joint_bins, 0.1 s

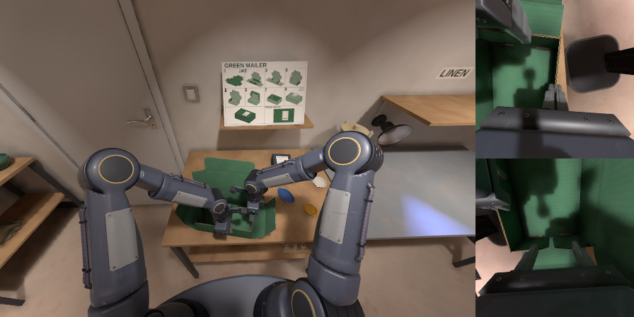R joints 3 41 19 112 -51 44 -21, 421 -128 88, 2 -1 -100, 96 -26 2, 69. L joints -10 51 21 113 -45 33 -39, 359 -18 65, -6 -20 -98, -96 28 0, 2. Torso joints 487. Base. Camera 53 -11 767, 73 -10 -68, -13 -99 0

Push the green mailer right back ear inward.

128 128 128 128 128 127 128 156 128 128 128 128 128 128 128 1 128 128 128 128
